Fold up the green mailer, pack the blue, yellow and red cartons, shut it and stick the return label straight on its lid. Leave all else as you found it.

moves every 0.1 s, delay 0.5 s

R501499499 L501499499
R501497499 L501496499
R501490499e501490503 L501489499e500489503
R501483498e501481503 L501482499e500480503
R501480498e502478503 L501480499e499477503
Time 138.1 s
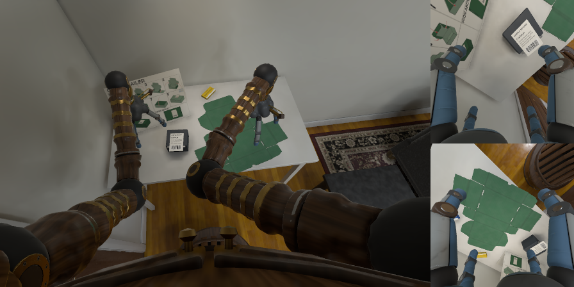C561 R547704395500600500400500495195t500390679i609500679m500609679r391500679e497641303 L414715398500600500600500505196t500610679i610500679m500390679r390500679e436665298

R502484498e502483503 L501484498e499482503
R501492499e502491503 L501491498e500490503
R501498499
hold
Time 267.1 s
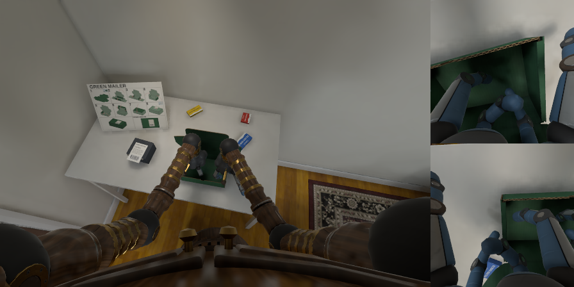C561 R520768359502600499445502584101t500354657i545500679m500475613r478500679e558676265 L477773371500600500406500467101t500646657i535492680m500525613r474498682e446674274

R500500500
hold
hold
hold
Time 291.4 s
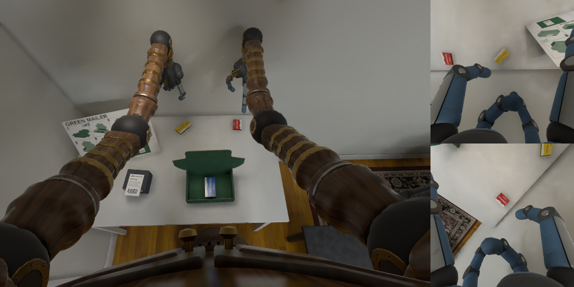C561 R540705445500600500507500600107t500348651i552500679m500475613r448500679e543634340 L451704441500600500430500429106t500651652i547500679m500525613r461500678e441634335

R500503498e498496506 L500503498e499498505
R501508498e498502506 L500508498e499503505
R500513499e501507506 L499513498e501508505
R500517499e502511506 L500517498e501511505
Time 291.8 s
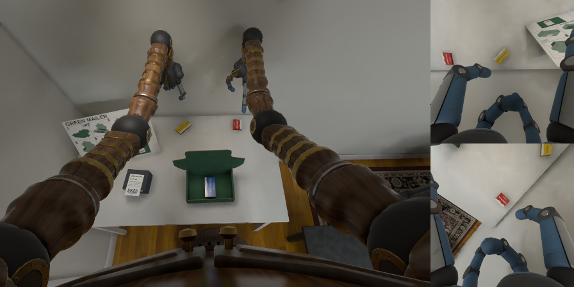C561 R540705445500600500507500600107t500348651i552500679m500475613r448500679e543634340 L451704441500600500430500429106t500651652i547500679m500525613r454500679e441634335

R500521498e502514506 L501521498e501513505
R500524498e502514506 L500525498e501514506
R500523498e502514506 L500523499e502514506
R500522498e501514506 L500521498e502514505
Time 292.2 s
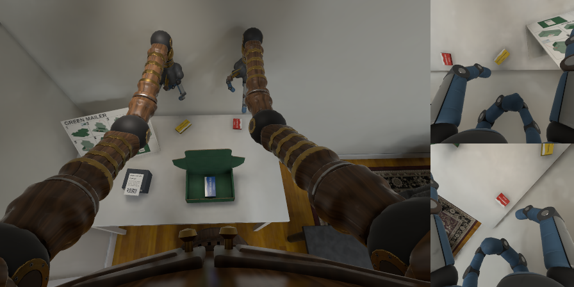C561 R540705446500600500507500600107t500348651i552500679m500475613r448500679e543633340 L451704441500600500430500429106t500651652i547500679m500525613r453500679e441634336

R500520498e501514506 L500519498e501514505
R500519498e502514506 L500520498e501514505
R500519498e502514506 L500520499e501514506
R500521498e501515506 L500520499e501514506
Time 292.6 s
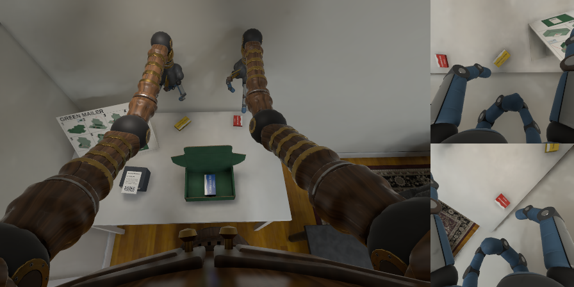C561 R540706445500600500507500600107t500348651i552500679m500475613r448500679e543633340 L451706441500600500430500429106t500651652i547500679m500525613r453500679e441634336

R500521498e501515505 L500520498e501515505
R500521498e502514505 L500521498e501515505
R501519498e502514506 L500519498e501514505
R501519498e502514506 L500519498e501514505
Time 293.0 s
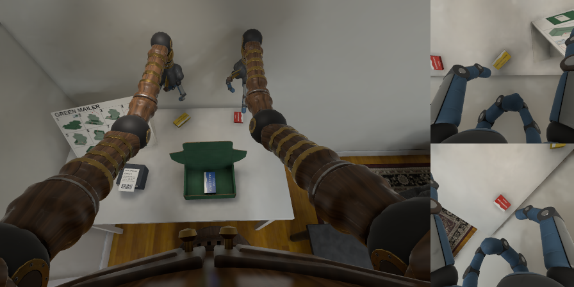C561 R540706446500600500507500600107t500348651i552500679m500475613r448500679e543633340 L451706441500600500430500429106t500651652i547500679m500525613r453500679e441634336

R500519498e501514506 L501519498e501514505
R500520498e501514505 L501520498e501514505
R500519499e502514506 L500519499e501514505
R500520499e502515506 L500520499e501514505
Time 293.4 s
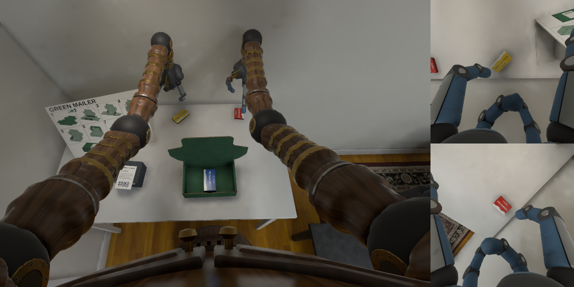C561 R540706445500600500507500600107t500348651i552500679m500475613r448500679e543633340 L451706441500600500430500429106t500651652i547500679m500525613r453500679e441634336

R500520498e501515505 L500520498e501515505
R500519498e501515505 L500520498e501515504
R500519498e501515505 L500519498e501515505
R501520498e502515505 L500520498e501515505
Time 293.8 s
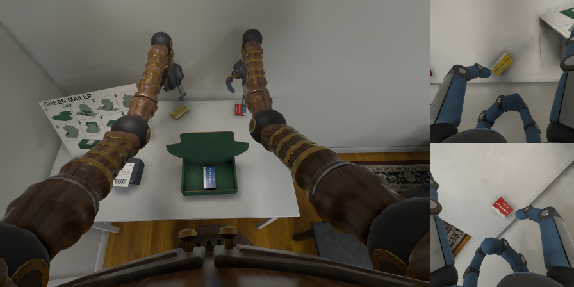C561 R540706446500600500507500600107t500348651i552500679m500475613r448500679e543633340 L451706441500600500430500429106t500651652i547500679m500525613r453500679e441634336

R500519498e502514505 L500519499e501514505
R500515499e501514505 L500515499e501514505
R500510499e500511505 L500510499e500511505
R500505498 L500505498e500504504
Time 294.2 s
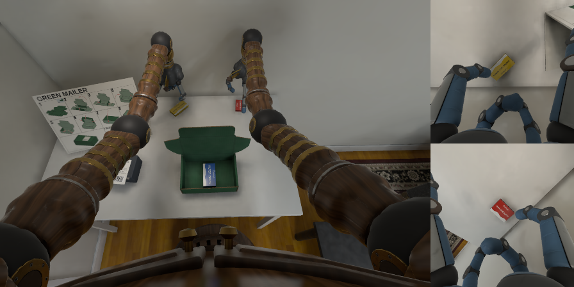C561 R540706446500600500507500600107t500348651i552500679m500475613r448500679e543633340 L451706441500600500430500429106t500651652i547500679m500525613r453500679e441634336

Le501496504
hold
hold
R501500499
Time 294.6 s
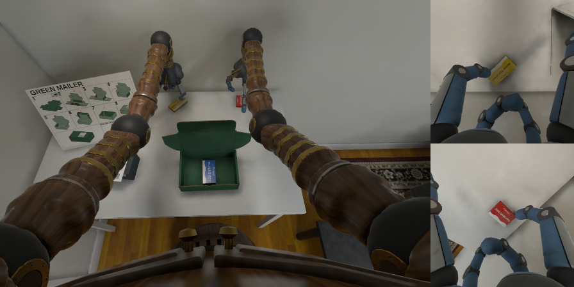C561 R540704446500600500507500600107t500348651i552500679m500475613r448500679e542633340 L451704441500600500430500429106t500651652i547500679m500525613r453500679e441634336

hold
R500506499 L502506499
R500521499 L505521499500499500500
R500531499 L506532500500498500500
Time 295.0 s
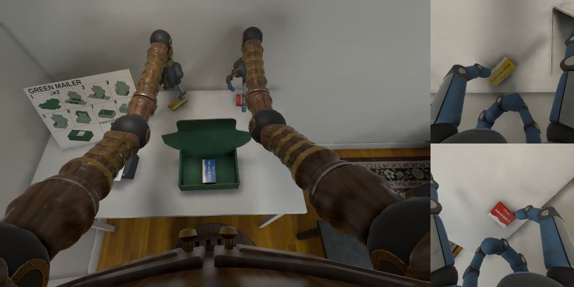C561 R540704446500600500507500600107t500348651i552500679m500475613r448500679e542633340 L451704441500600500430500429106t500651652i547500679m500525613r453500679e441634336

R501529500501500500500 L504529500501498500500
R501522499 L502522500
R500517497 L501517498
R499512497 L500512497
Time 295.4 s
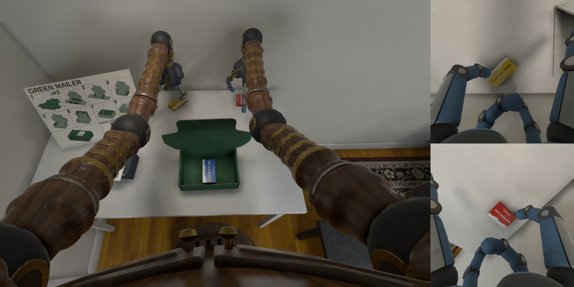C561 R540709446500600499507501600107t500348651i552500679m500475613r448500679e543633341 L452708441500600500430500428106t500651652i547500679m500525613r453500679e442633337

R500505498 L500506497
L500501498
hold
R500499498
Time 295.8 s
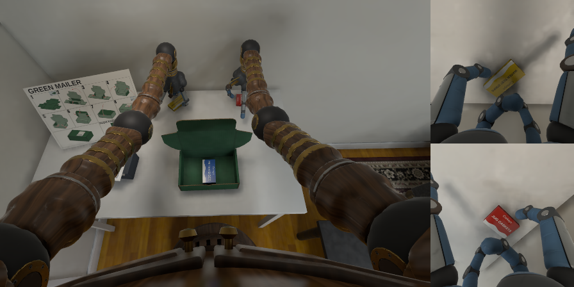C561 R540720446500600500507500600107t500348651i552500679m500475613r448500679e545632342 L453720442500600500432500427106t500651652i547500679m500525613r453500679e444631338

hold
Li497500501r503500501
hold
Li497500501r503500501
Li496500501r504500501
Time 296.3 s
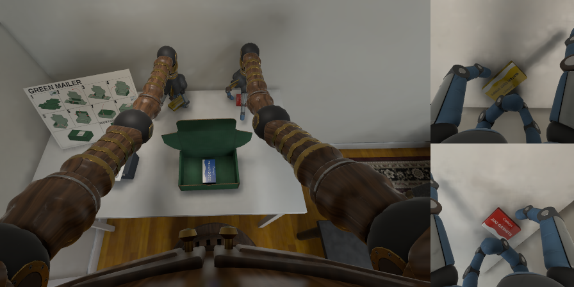C561 R540722446500600500507500600107t500348651i552500679m500475613r448500679e545631343 L453722442500600500432500427106t500651652i547500679m500525613r453500679e444630338

hold
Li496500501r504500501
Li496500501r504500501
Lr504500500
Li496500500r506500499
Li495500499r506500499
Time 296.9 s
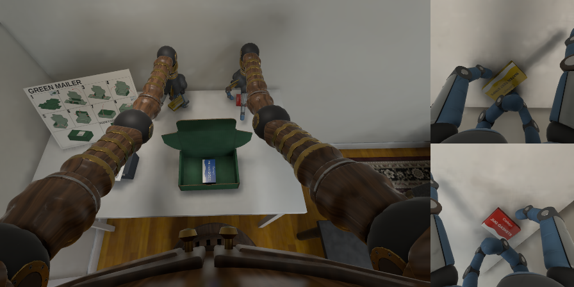C561 R540722446500600500507500600107t500348651i552500679m500475613r448500679e545631343 L453722442500600500432500427106t500651652i542500680m500525613r458500681e444630338

Li494500499r506500499
Li494500499r506500499
Li494500499r506500499
Ri497500501r503500501 Li494501499r507500498
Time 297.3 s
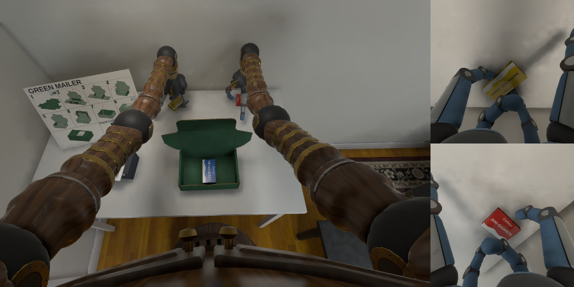C561 R540722446500600500507500600107t500348651i552500679m500475613r448500679e545631343 L453722442500600500432500427106t500651652i539500681m500525613r462500681e444630338

Li493501498r508500497
Ri497500501r503500501 Li492501497r508500497
Ri497500501r503500501
Ri497500501r503500501 Li492501497
Ri497500501r503500501 Lr508499497
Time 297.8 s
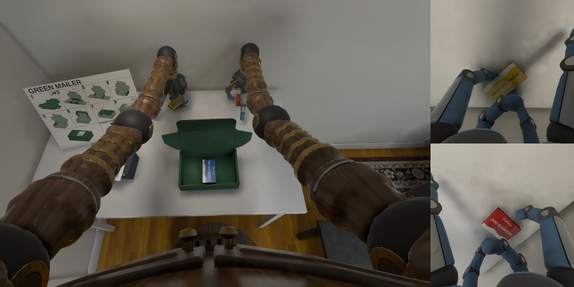C561 R540722446500600500507500600107t500348651i552500679m500475613r449500679e545631343 L453722442500600500432500427106t500651652i534500681m500525613r468500681e444630338

Ri497500501r503500501
Ri496500501r504500501
Ri496500500r504500500
Ri495500500r505500500
